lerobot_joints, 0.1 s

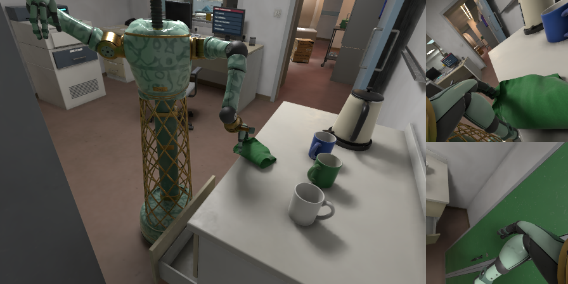R joints 161 60 73 96 108 101 -145, 338 -261 1301, 0 0 -100, 100 0 0, 81, tips 13 -10 103, 18 89 104, 3 90 105. L joints 107 23 18 81 123 75 6, 339 321 919, 3 19 -98, 89 -46 -6, 71, tips 13 2 105, 17 -82 106, 4 -81 105. Torso joints 771. Camera 1094 84 1440, -82 13 -56, 12 99 6
{"right_j1.pos": 161.0, "right_j2.pos": 60.4, "right_j3.pos": 72.8, "right_j4.pos": 96.2, "right_j5.pos": 107.6, "right_j6.pos": 100.8, "right_j7.pos": -145.1, "right_grip.pos": 100, "right_thumb_x.pos": 12.6, "right_thumb_y.pos": -10.3, "right_thumb_z.pos": 103.3, "right_index_x.pos": 17.8, "right_index_y.pos": 89.0, "right_index_z.pos": 104.3, "right_middle_x.pos": 3.4, "right_middle_y.pos": 89.6, "right_middle_z.pos": 105.3, "left_j1.pos": 106.8, "left_j2.pos": 23.4, "left_j3.pos": 18.2, "left_j4.pos": 80.9, "left_j5.pos": 122.8, "left_j6.pos": 75.3, "left_j7.pos": 5.8, "left_grip.pos": 88, "left_thumb_x.pos": 13.2, "left_thumb_y.pos": 2.1, "left_thumb_z.pos": 104.9, "left_index_x.pos": 17.4, "left_index_y.pos": -81.6, "left_index_z.pos": 105.6, "left_middle_x.pos": 3.5, "left_middle_y.pos": -81.3, "left_middle_z.pos": 105.3, "t1.pos": 770.9}

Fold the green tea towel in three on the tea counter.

{"right_j1.pos": 160.9, "right_j2.pos": 60.3, "right_j3.pos": 72.7, "right_j4.pos": 96.1, "right_j5.pos": 107.6, "right_j6.pos": 100.7, "right_j7.pos": -145.1, "right_grip.pos": 100, "right_thumb_x.pos": 12.6, "right_thumb_y.pos": -10.3, "right_thumb_z.pos": 103.3, "right_index_x.pos": 17.8, "right_index_y.pos": 89.0, "right_index_z.pos": 104.3, "right_middle_x.pos": 3.4, "right_middle_y.pos": 89.6, "right_middle_z.pos": 105.3, "left_j1.pos": 109.4, "left_j2.pos": 25.3, "left_j3.pos": 17.3, "left_j4.pos": 84.9, "left_j5.pos": 121.4, "left_j6.pos": 72.8, "left_j7.pos": 7.1, "left_grip.pos": 80, "left_thumb_x.pos": 13.2, "left_thumb_y.pos": -0.9, "left_thumb_z.pos": 104.9, "left_index_x.pos": 17.4, "left_index_y.pos": -77.7, "left_index_z.pos": 105.6, "left_middle_x.pos": 3.5, "left_middle_y.pos": -76.3, "left_middle_z.pos": 105.3, "t1.pos": 771.0}
